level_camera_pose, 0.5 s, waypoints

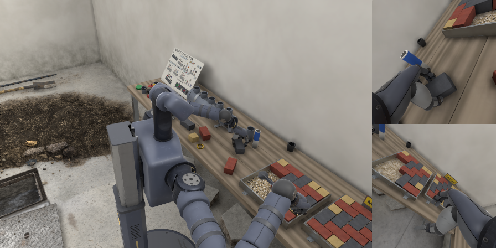R 398 864 688, 0 100 1, 83 0 55, 55, tips 15 12 125, 24 82 125, 6 81 126, -10 40 66, -22 39 60. L 341 1063 1339, 0 100 0, -100 0 -3, 42, tips 15 -18 124, 24 -75 125, 6 -75 125, -10 -40 63, -21 -39 57. Base. Camera 1875, 1 56 83, 100 -2 0
R600716422500600501583500555055t500500500i500500500m500500500r500500500l500500500 L585766585500600500400500497042t500500500i500500500m500500500r500500500l500500500 B500500500

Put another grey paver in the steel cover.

Ri500501500m500501500 L587749581500600500400500503027t504460486i498522494m500522492r500500495l500500497
